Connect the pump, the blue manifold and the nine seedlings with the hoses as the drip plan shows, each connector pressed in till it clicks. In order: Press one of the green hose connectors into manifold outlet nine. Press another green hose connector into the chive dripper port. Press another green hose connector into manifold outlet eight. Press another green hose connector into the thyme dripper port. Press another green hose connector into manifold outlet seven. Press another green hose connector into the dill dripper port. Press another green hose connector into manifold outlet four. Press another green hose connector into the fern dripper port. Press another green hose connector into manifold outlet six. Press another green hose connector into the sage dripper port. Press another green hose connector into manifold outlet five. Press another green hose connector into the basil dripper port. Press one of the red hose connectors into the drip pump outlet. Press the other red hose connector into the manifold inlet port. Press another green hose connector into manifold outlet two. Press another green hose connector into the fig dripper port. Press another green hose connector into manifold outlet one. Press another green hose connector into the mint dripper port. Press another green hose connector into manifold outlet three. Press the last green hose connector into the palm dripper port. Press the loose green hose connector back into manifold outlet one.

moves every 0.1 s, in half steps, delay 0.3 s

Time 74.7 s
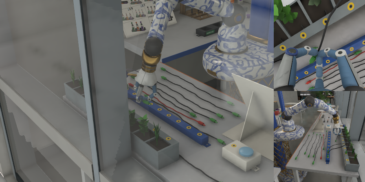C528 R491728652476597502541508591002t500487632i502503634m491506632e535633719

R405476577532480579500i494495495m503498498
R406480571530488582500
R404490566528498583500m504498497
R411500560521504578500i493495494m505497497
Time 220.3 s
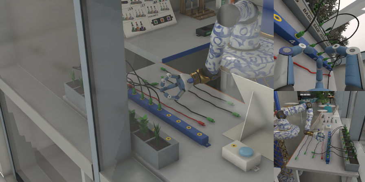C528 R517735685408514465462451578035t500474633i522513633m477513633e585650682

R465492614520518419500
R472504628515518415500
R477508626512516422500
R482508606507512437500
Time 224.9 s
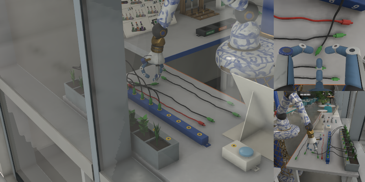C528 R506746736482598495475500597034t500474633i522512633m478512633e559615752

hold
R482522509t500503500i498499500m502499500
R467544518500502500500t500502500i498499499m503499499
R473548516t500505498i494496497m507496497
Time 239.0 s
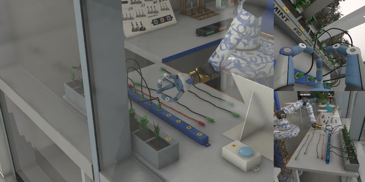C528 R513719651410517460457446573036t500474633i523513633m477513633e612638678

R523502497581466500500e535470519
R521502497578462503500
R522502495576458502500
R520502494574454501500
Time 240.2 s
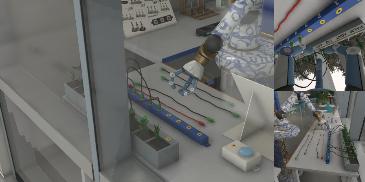C528 R530720650438573471472445422036t500474633i523513633m477513633e620615692

R519512491549430490500
R521516492546428486500
R521520492544426485500
R519522491542426484500
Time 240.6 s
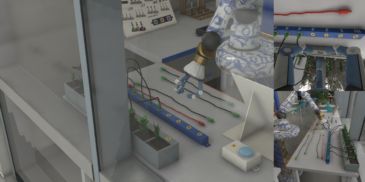C528 R535722648454586480519488403036t500474633i523513633m477513633e603609702

R520524490540424481500
R520524490535422481500
R518526491531422481500
R517526492528420482500
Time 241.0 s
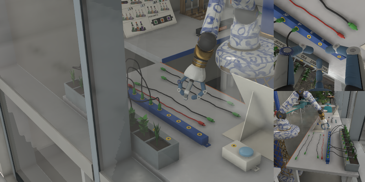C528 R540726647469595490565514426036t500474633i523513633m477513633e586612707

R517526492524416480500
R519528493522414481500
R519530493518416484500
R521536492513418486500
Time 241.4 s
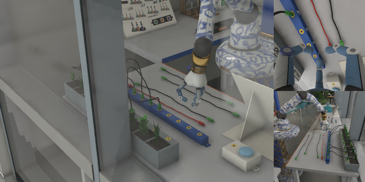C528 R544731645484599501596515476036t500474633i523513633m477513633e575620706

R521542492507426490500
R516544494503450495500
R511540496501476498500
R505526498500492500500
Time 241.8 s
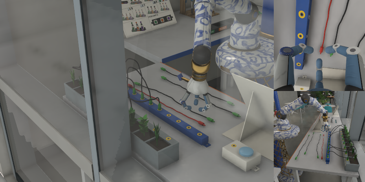C528 R547737644492599508595505530036t500474633i523513633m477513633e568630705

R503510499500498500500
hold
hold
hold
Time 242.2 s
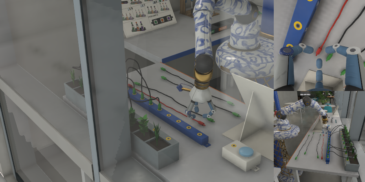C528 R551746643494599508581500558036t500474633i523513633m477513633e566635703

R505522518i499500500m501500500
R510544531t500502499i496498498m504498498
R508548526t500501500i498499500m502499500
R504536511t500500499i499499499m502499499
R501528503t500503498i495497498m505497498
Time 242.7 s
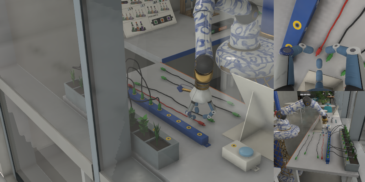C528 R551746643494599508581501558036t500474633i523513633m477513633e566635703

R500520500498500499500t500504500i496498500m504498500
R498510499i497498501m503498501
Rt500503502i498499502m501499503
R496506500t500503501i497498501m501499503
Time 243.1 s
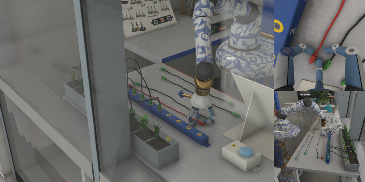C528 R552756647494599508582500558030t500476632i520511631m480511631e565638702

Ri496498500
R496508500t500503501i496498500m502498502
R496508498t500503501i496498500
R496508498t500503501i496498500m501498502
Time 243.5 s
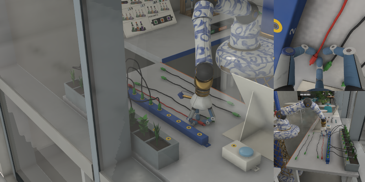C528 R552756647494600507581501558020t500481632i516509633m485509630e565639702

Rt500500501i496498500m499500502
R497508501t500497501i496498500m497501502
R497508501i496498500
Ri497498501
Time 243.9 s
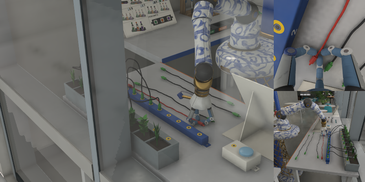C528 R552757647494600507581501558013t500484631i512507632m488508630e564639702

Ri497498501
R498506499i497498501m497501503
Ri497498501
Ri497498501
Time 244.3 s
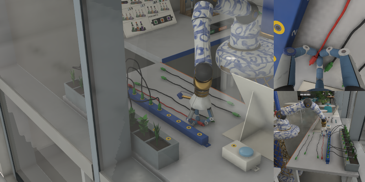C528 R551757647494600507581501558010t500483631i507505632m488508630e564639702

Ri497498501
Ri497498501
Rt500502500i498498499m500498501
Rt500506498i495496495m505495498
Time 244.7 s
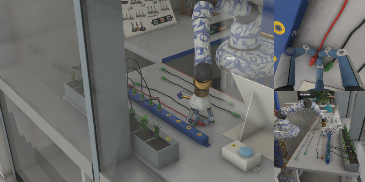C528 R551757647494600507581501558008t500483631i504503632m488509630e564639702

Rt500510496i491494491m509493494
Rt500509496i490494491m509494494
Rm508495495
R501500503t500508496
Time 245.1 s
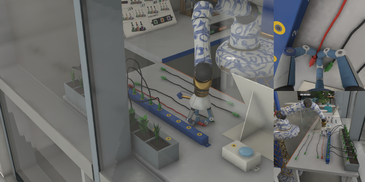C528 R551757646494600507581501558005t500484631i501501631m489508630e564639702

R501496503
R502492501t500509496i489493491
R500484500t500506497i492495494m505497497
R500476500t500504499i495496497m502498499
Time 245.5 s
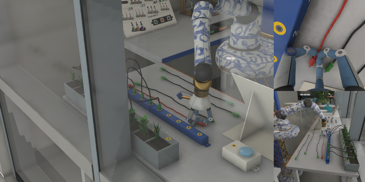C528 R551757646494600507582501558002t500485631i501501631m491506630e564639701

R497468497500502500500
R495462491500504500500
R497454479499520502500
R500446462497546503500i494495495m503497498
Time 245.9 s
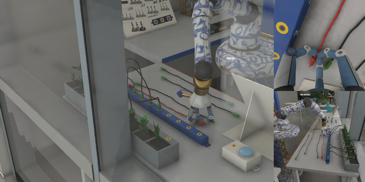C528 R551754647494600507581501558003t500485632i501502632m491507630e565637702

R504446453494568504500t500505497m504497498
R504454453488578501500t500506497i492494494m505496497
R505462456484582497500t500507496i491494493m506495496
R509468458479580493500t500509495i490493491m508495494
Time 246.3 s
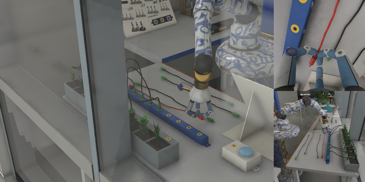C528 R550746644494600507587502549003t500485632i501502632m490507631e567634702

R509470458477578487500t500510494i488492489m509494493
R509472456475576482500i487492488m510494492
R508474455474576475500t500510493
R508474453475574469500
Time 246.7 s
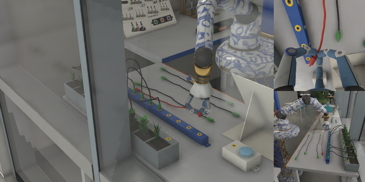C528 R552736632498600499599502488002t500485633i501502633m491506631e571631701

R509476451475570464500
R509478451477570459500
R511478452482568454500t500510494
R511480452485564451500
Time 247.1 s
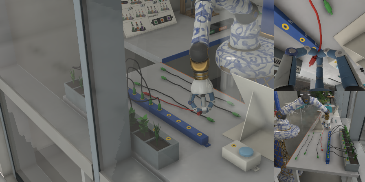C528 R554731624507598482581484444002t500486632i501502633m491506631e570629703

R512482450488562446500
R511484452491560443500
R513486453493558439500
R516488455497554435500
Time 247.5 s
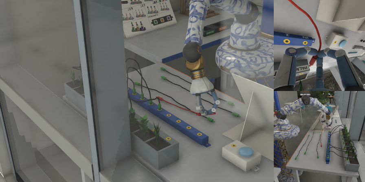C528 R556726613521590461537456418002t500486632i502502633m491506631e565632706

R520492456499550431500
R525496456498544428500
R531500457495536425500
R537506453490528422500
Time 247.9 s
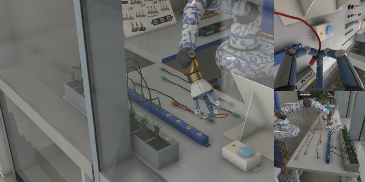C528 R560722601537573443473450418002t500486632i502502633m491506631e560640706

R546516448482516425500
R558528445469504433500
R557536458468498450500
R542540480479498475500
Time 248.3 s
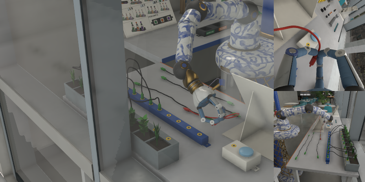C528 R566721592553548430431475432002t500487632i502502633m491506631e555655706

R526530497491500491500
R512516503t500508496i488492490m508494494
R504506502498500499500t500505497i492494493m504496496
Rt500504498i493495495m503497498
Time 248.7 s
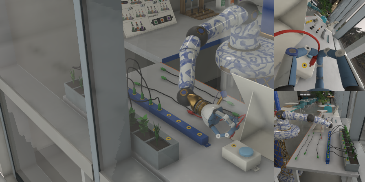C528 R576727583563515424425490435002t500487632i502502633m491506631e556681701

Ri492495494m503497497
hold
Rt500505497
R501504503
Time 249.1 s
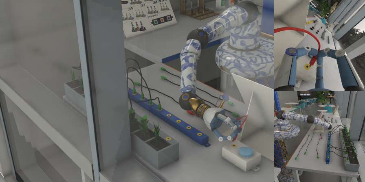C528 R578729583563513424424489435002t500486632i502502634m491506632e557683701

R506512507
R506516505
R505514498
R502514492
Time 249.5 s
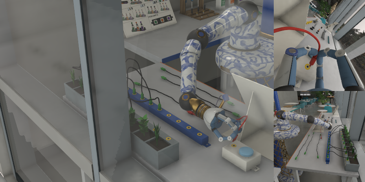C528 R578729583563513424424489435003t500486633i502502634m491507632e557683701

R500514491
R502512492
R502510492
R497508497503500499500
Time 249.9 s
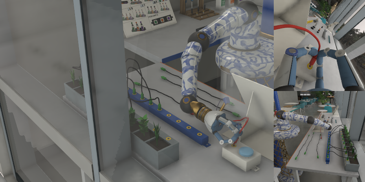C528 R579733583563513424425489435003t500486633i502502634m491507632e558686701

R494506499505500494500t500506496i491494492m505496496
R489506504508500488500t500507496i490493491m506495495
R484506510511500485500t500508495i488492490m507494494
R486506511510500487500t500509495i487492489m508494493
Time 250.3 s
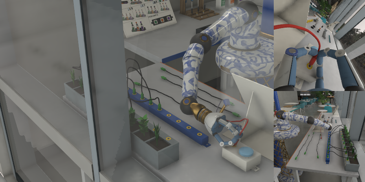C528 R579734582563514424425490435002t500486633i502502634m491507632e560687699

R490504508507500490500t500510494i486491487m509493492
R493504506m510493491
Rt500511493
hold
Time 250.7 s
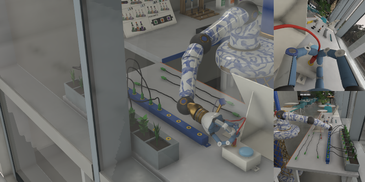C528 R576734584564514425424500435002t500486633i502502634m491506632e560687699

hold
R504504502481496522500
R505504503461492546500
R505504503451490559500
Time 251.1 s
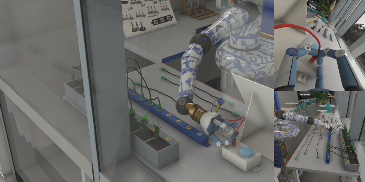C528 R575734584565513425424502435002t500487632i502502634m492506632e560688699

R504504502452490555500
R504504502468492536500
hold
hold
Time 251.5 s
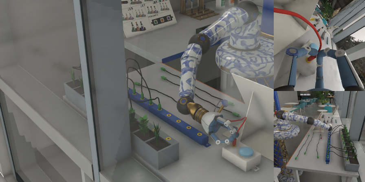C528 R577734585564514425433463436002t500487632i502502634m491506632e559688700

hold
hold
hold
R494504504t500512492i483489484m513491489
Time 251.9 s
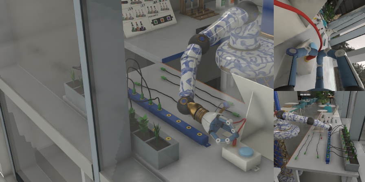C528 R577734585565513425439450438002t500487632i502502634m491506632e558689701

R490504507t500518486i477485473m520487480
R493506506t500520484i474484468m522486476
R497512501t500519485i476485471m521487478
R497516501t500516488i478486477m519489482
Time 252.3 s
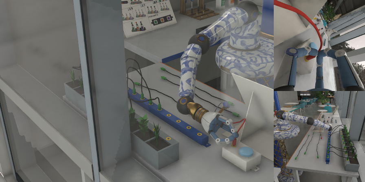C528 R576734585565513425439450438001t500487632i502502634m491506632e558689701

R497520501t500514490i481487481m515491485
R498524499t500512492i483488484m513492487
R498524499t500513491i482487482m514491485
Rm515490485
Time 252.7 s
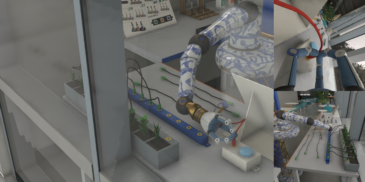C528 R576735586565513425439450438000t500489632i502503633m493505632e558689701

R499522497t500513490i481486480m515489484
Rt500514490i480486480m516489483
Rt500514489i480485479m516488482
Rt500515489i479485478m517488482
